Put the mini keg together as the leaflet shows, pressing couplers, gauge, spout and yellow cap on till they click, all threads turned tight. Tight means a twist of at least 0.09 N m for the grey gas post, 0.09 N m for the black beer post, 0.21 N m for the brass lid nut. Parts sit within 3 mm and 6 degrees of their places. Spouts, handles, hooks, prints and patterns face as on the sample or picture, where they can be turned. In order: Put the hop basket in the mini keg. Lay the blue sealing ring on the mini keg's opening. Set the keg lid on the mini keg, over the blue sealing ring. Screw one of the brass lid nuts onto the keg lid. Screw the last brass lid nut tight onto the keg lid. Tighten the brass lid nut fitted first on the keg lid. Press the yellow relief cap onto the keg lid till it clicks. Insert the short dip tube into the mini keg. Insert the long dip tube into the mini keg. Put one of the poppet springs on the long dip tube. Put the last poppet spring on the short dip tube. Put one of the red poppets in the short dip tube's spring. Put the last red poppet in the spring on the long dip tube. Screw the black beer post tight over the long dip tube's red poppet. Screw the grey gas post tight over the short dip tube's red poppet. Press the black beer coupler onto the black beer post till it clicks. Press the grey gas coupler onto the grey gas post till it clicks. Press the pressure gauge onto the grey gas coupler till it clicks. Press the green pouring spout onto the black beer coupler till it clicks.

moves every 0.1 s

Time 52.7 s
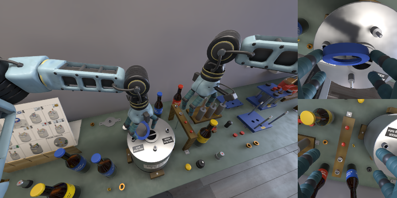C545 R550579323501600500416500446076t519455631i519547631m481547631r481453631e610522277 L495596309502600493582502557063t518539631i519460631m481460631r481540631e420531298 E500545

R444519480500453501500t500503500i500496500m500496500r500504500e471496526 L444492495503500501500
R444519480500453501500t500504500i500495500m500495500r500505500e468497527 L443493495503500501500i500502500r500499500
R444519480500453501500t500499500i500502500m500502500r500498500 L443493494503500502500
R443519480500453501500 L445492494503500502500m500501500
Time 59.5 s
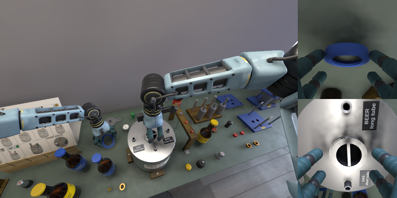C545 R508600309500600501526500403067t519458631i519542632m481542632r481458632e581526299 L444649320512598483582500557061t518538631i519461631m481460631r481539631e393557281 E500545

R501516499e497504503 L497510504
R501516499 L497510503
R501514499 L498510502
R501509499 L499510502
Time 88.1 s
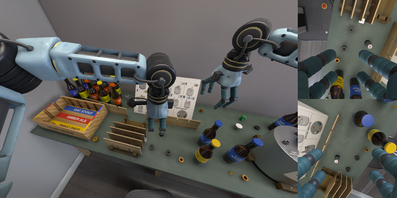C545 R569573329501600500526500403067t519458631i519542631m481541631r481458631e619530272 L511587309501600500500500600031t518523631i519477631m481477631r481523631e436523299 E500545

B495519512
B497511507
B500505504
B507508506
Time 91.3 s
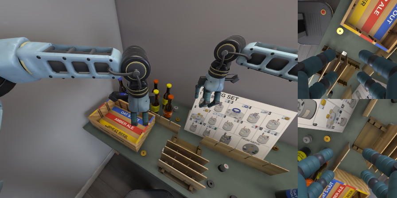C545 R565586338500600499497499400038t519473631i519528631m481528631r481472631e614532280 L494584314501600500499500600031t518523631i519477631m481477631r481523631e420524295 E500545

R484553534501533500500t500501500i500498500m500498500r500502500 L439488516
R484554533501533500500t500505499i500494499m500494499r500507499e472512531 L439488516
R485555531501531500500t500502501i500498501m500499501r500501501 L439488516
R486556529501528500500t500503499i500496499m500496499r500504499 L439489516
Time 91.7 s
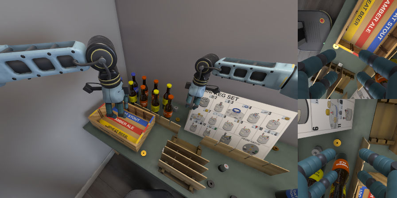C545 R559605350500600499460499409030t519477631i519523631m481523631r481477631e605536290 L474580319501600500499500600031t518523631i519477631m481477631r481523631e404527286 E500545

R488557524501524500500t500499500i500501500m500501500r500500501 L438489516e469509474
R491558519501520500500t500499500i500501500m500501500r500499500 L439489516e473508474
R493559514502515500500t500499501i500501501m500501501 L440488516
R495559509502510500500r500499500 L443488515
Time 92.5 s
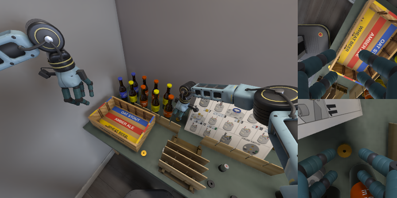C545 R555642359500600499434500425030t519477631i519523631m481523631r481477631e592555301 L440574329501600500499500600031t518523631i519477631m481477631r481523631e390533272 E500545

R501522498
L500499499
hold
hold
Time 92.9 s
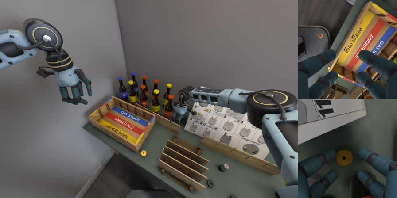C545 R555649359500600500434500425030t519477631i519523631m481523631r481477631e590558301 L438573330501600500500500600031t518523631i519477631m481477631r481523631e389533272 E500545

hold
hold
hold
R501499499 L501499499
R502499499 L502499499
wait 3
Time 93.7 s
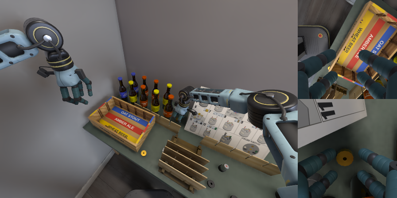C545 R556649359500600500434500425030t519477631i519523631m481523631r481477631e591558301 L438573330500600500499500600031t518523631i519477631m481477631r481523631e390533272 E500545

R501508499
R502516498
R502520498
R501517498
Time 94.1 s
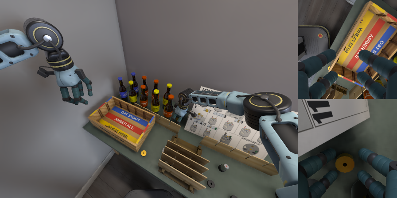C545 R556654359500600500434500425030t519477631i519523631m481523631r481477631e590561301 L438573330500600500499500600031t518523631i519477631m481477631r481523631e390533272 E500545

R501511498
hold
hold
Rt500506500i500495500m500495500r500505500
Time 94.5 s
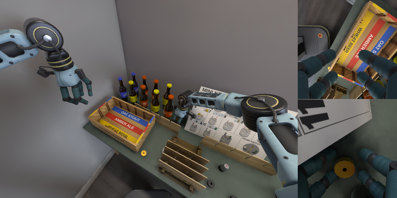C545 R556656359500600500434500425030t519477631i519523631m481523631r481477631e589562301 L439573330500600500499500600031t518523631i519477631m481477631r481523631e390533272 E500545

hold
Rt500506500i500495500m500495500r500505500
Rt500506500i500495500m500495500r500505500
Rt500506500i500495500m500495500r500505500
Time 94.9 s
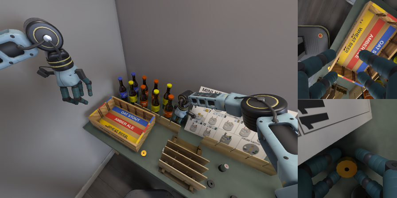C545 R556656359500600500434500425017t519484631i519517631m481517631r481482631e589562301 L438573330500600500499500600031t518523631i519477631m481477631r481523631e390533272 E500545

Rt500506500i500495500m500495500r500505500
Rt500506500i500495500m500495500r500505500
Rt500506500i500495500m500495500r500505500
Rt500506500i500495500m500494500r500505500
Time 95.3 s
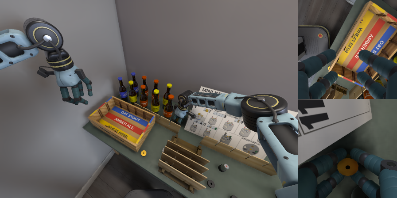C545 R556656359500600500434500425004t519491632i519512631m481512632r481488631e589562301 L438573330500600500499500600031t518523631i519477631m481477631r481523631e390533272 E500545

Rt500501500i500494500m500499500r500501500
Rt500504498i500495498m500494497r500506498
Rt500508495i500489494m500487493r500513493
Rt500513493i500484491m500480490r500520490
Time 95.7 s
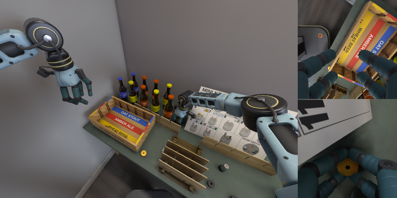C545 R556657359500600500434500425000t519495630i519507630m481507630r481492630e589562301 L438573330500600500499500600031t518523631i519477631m481477631r481523631e390533272 E500545

Ri500483491m500481491r500519491
Rm500484492r500515492
Rr500513493
Rm500487493
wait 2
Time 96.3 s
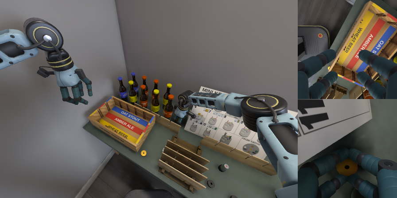C545 R556657359500600500434500425000t520496630i519507630m481504629r481495629e589562301 L438573330500600500499500600031t518523631i519477631m481477631r481523631e390533272 E500545

R500487499
R500474499
R500457499
R501446499e512469497
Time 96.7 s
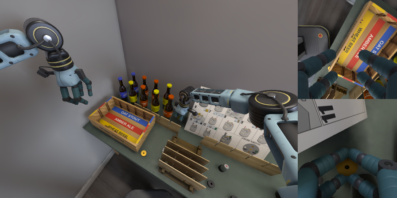C545 R556647359500600500434500425000t520496630i519507630m481504629r481495629e591558301 L438573330500600500499500600031t518523631i519477631m481477631r481523631e390533272 E500545

R500439499
R500437499
R500437499
R500437499
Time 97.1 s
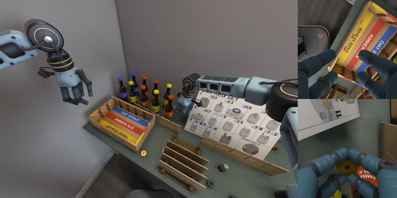C545 R556627359500600500434500425000t520496630i519507630m481504629r481495629e596547298 L438574330501600500499500600031t518523631i519477631m481477631r481523631e389533272 E500545

R501437499
R500439499
R500448499
R500460499
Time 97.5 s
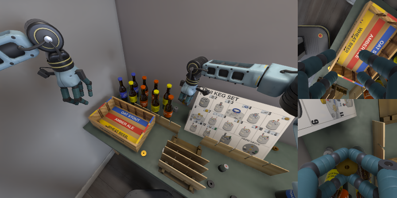C545 R556607359500600500434500425000t520496630i519507630m481504629r481495629e598539296 L438574330500600500499500600031t518523631i519477631m481477631r481523631e389533272 E500545

R500475499
hold
hold
hold
hold
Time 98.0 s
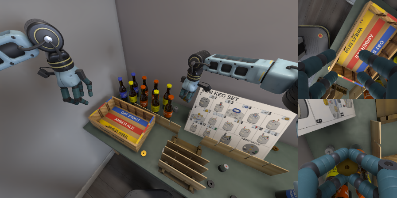C545 R556603359500600500434500425000t520496630i519507630m481504629r481495629e598537295 L438574330500600500499500600031t518523631i519477631m481477631r481523631e389533272 E500545

B498498499
B493493495
B485485491
B476478486
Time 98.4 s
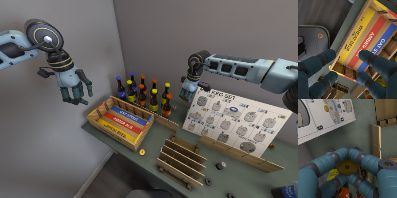C545 R557603358501600499434500425000t520496630i519507630m481504629r481495629e600537294 L439574329501600499499501600031t518523631i519477631m481477631r481523631e391533271 E500545

L505497496501500501500 B469471481
B463465477
B458460474
B455458472
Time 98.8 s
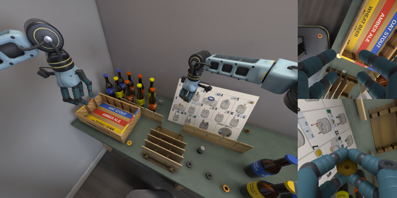C545 R556603358500600500434500425000t520496630i519507630m481504629r481495629e599537295 L439574329500600500499500600031t518523631i519477631m481477631r481523631e390533272 E500545

B453456471
B452455471
B452456471
B455458472
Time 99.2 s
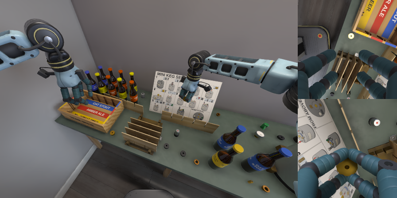C545 R556603359500600500434500425000t520496630i519507630m481504629r481495629e598537295 L438574330500600500499500600031t518523631i519477631m481477631r481523631e389533272 E500545

B459461474
B464465477
B469471481
B476478486
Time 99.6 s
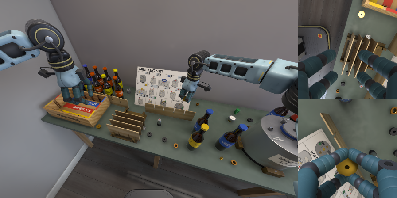C545 R556603359500600500434500425000t520496630i519507630m481504629r481495629e597537296 L438574330500600500499500600031t518523631i519477631m481477631r481523631e389533273 E500545

B484485490
B493493495
hold
hold
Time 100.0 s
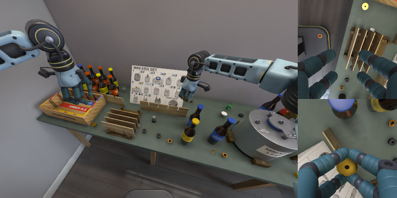C545 R556603359500600500434500425000t520496630i519507630m481504629r481495629e597537296 L438574330500600500499500600031t518523631i519477631m481477631r481523631e389533273 E500545

L499500499
hold
hold
hold
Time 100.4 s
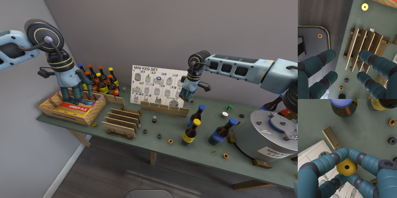C545 R556603359500600500434500425000t520496630i519507630m481504629r481495629e598537295 L439574330500600500499500600031t518523631i519477631m481477631r481523631e390533272 E500545

hold
hold
hold
hold
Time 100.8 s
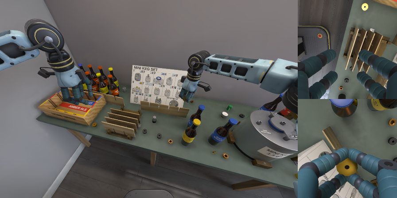C545 R556603359500600500434500425000t520496630i519507630m481504629r481495629e598537295 L439574330500600500499500600031t518523631i519477631m481477631r481523631e390533272 E500545

R502487498500499500500
R505475498500497500500
R517464495500487500500
R531462492500476500500
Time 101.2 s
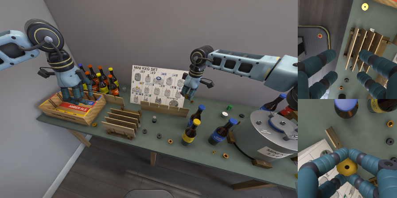C545 R558597358500600500438500422000t520496630i519507630m481504629r481495629e599535294 L439574330500600500499500600031t518523631i519477631m481477631r481523631e390533272 E500545

R547472488500465500500
R557485486500458500500
R562496485500454500500
R563502485500452499500
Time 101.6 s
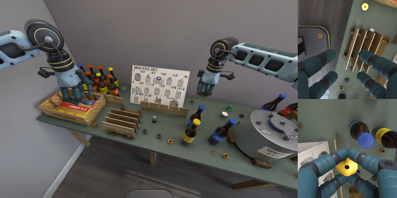C545 R575590355500600500478500402000t520496630i519507630m481504629r481495629e610535286 L439574330500600500499500600031t518523631i519477631m481477631r481523631e389533272 E500545

R563503484500451499500
R563504484500451499500
R563503484500451499500e521508474
R563504484500451499500
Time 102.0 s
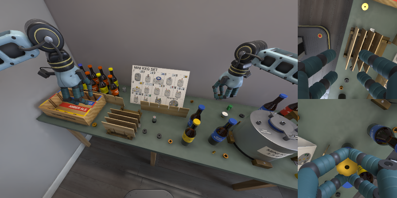C545 R597591350500600500535500406000t520496630i519507630m481504629r481495629e619539276 L439574330500600500499500600031t518523631i519477631m481477631r481523631e389533272 E500545

R563503485500451499500
R563504485500451499500
R563503484500452499500
R563504484500452499500
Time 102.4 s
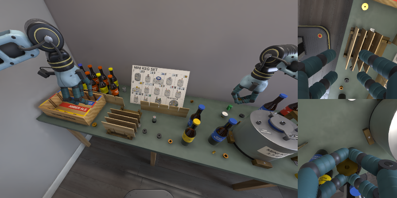C545 R618592345500600500580500440000t520496630i519507630m481504629r481495629e624542268 L439574330500600500499500600031t518523631i519477631m481477631r481523631e389533272 E500545

R562503484500451499500
R562503485500451499500
R562503485501451499500
R562503485501451499500
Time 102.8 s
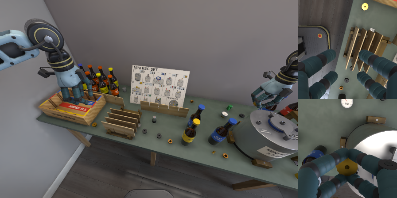C545 R640594340500600501600500493000t520496630i519507630m481504629r481495629e626545264 L438574330500600500499500600031t518523631i519477631m481477631r481523631e389533272 E500545

R561503485501452499500
R557504485500455499500
R544508489500464499500
R529511493500475499500
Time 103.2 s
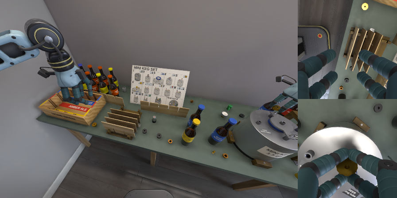C545 R658595336499600501592500540000t520496630i519507630m481504629r481495629e625546267 L438574330500600500499500600031t518523631i519477631m481477631r481523631e389533273 E500545

R515509496
hold
hold
hold
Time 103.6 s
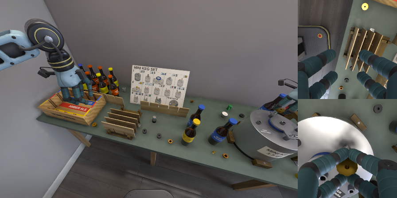C545 R664599335500600501584500554000t520496630i519507630m481504629r481495629e625546268 L438574330500600500499500600031t518523631i519477631m481477631r481523631e389533272 E500545

hold
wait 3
R497498499
hold
hold
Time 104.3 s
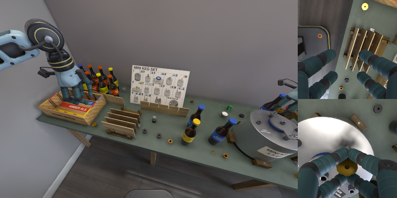C545 R663598335500600501584500554000t520496630i519507630m481504629r481495629e625546268 L438574330500600500499500600031t518523631i519477631m481477631r481523631e389533272 E500545

hold
hold
R498502500500499500500e498498502
R498506500e498498502
R498507500
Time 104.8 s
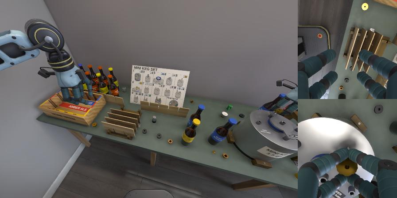C545 R663600335500600501584500554000t520496630i519507630m481504629r481495629e625546268 L438574330500600500499500600031t518523631i519477631m481477631r481523631e389533273 E500545

R498508500
R498508499
R499507499
R499504499
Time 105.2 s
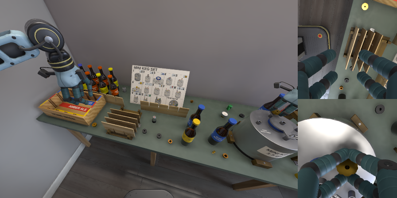C545 R663603335500600501584500554000t520497629i519506630m481504629r481495629e625547268 L438574330500600500499500600031t518523631i519477631m481477631r481523631e389533272 E500545

hold
R498500499
hold
hold
R498500499500523500500
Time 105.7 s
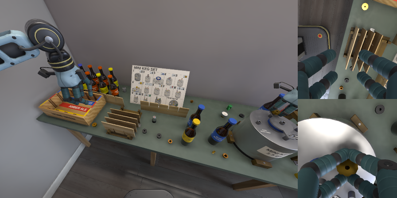C545 R663603335500600501585500553000t520498629i519506630m481504629r481495629e625547268 L438574330500600500499500600031t518523631i519477631m481477631r481523631e389533273 E500545

R498499499499546500500
R498499499499564500500
R498499499499570500500
R498498499499572500500
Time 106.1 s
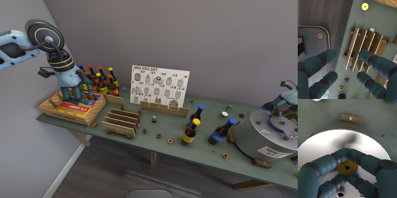C545 R663603335500600500599500485000t520498629i519506630m481504629r481495629e624547269 L438574330500600500499500600031t518523631i519477631m481477631r481523631e389533273 E500545

R498498499500572500500
R498498499500572500500
R498497499500571500500
R498497499500571500500e498495502
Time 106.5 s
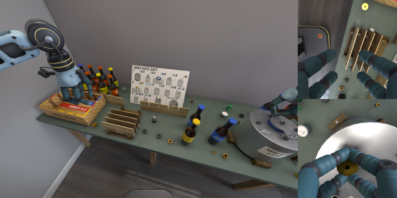C545 R663603335500600500555500416000t520498629i519506630m481504629r481495629e624547268 L438574330500600500499500600031t518523631i519477631m481477631r481523631e389533273 E500545

R498497499500571500500
R498497499500571500500
R498497499500571501500
R498497499500572500500
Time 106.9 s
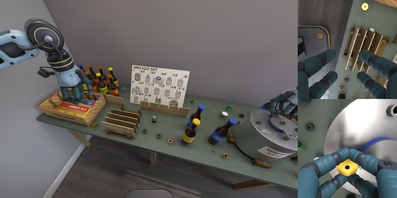C545 R663603335500600500474500403000t520498629i519506630m481504629r481495629e624546268 L438573330500600500499500600031t518523631i519477631m481477631r481523631e389533272 E500545

R499497498500572500500
R499497498500571500500
R499498498500571500500
R498498498500571501500
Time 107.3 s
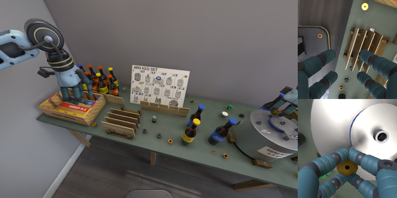C545 R663603335500600500411500455000t520498629i519506630m481504629r481495629e624546268 L438573330500600500499500600031t518523631i519477631m481477631r481523631e389533272 E500545

R498497498500572501500
R498497498500571500500
R498497498500571500500e499496503
R498497498500571500500
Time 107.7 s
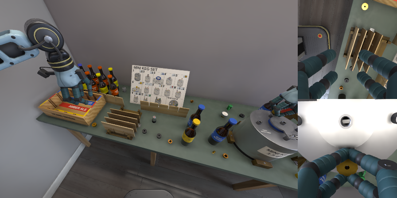C545 R663603335500600500407500536000t520498629i519506630m481504629r481495629e624546268 L438573330500600500499500600031t518523631i519477631m481477631r481523631e389533272 E500545

R498497498500572500500
R498497498500572500500
R498497498500571500500
R498497498500571500500
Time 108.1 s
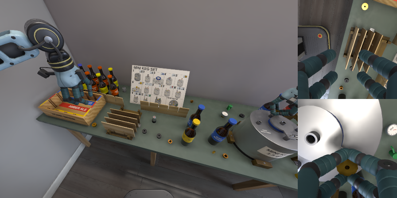C545 R663603335500600500465500594000t520498629i519506630m481504629r481495629e624545268 L438574330500600500499500600031t518523631i519477631m481477631r481523631e389533272 E500545

R498498498500567500500
R498498498500546500500t499501499i500493496m500495497r500505497
R498497498500521500500t499488501i500508500m500510501r500491501
R498497498500498499500t499479502i500518501m500520502r500481502
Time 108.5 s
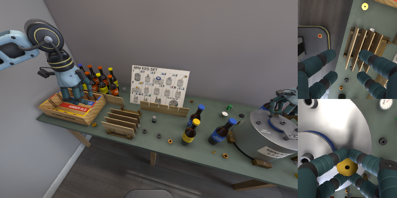C545 R663603335499600500513500599002t520491630i519509629m481508629r481492629e624546269 L438574330500600500499500600031t518523631i519477631m481477631r481523631e389533272 E500545

R498498498500482499500t499478502i500520502m500521502r500479503
R498499498501463500500i500516501m500518501r500484501
R499500499500445500500t499495500i500507500m500507500r500493500
R499499499500433500500i500502500m500501500r500498500
